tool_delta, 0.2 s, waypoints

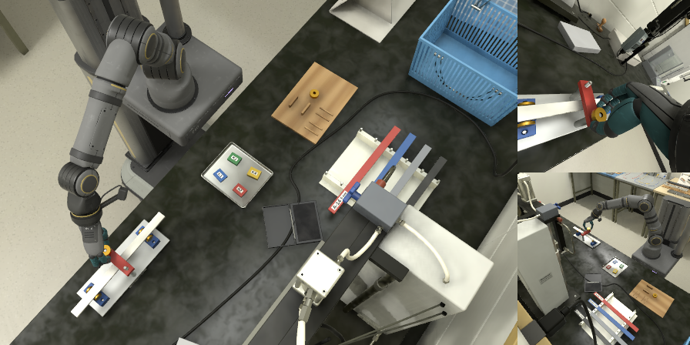R -358 1165 268, 0 100 0, 1 0 -100, 24, tips 12 21 104, 20 58 105, 4 58 104. Base. Camera 1222, 0 93 37, 100 0 0

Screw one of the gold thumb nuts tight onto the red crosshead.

R500501500500500412499t500501500i500500500m500501500 B501501500
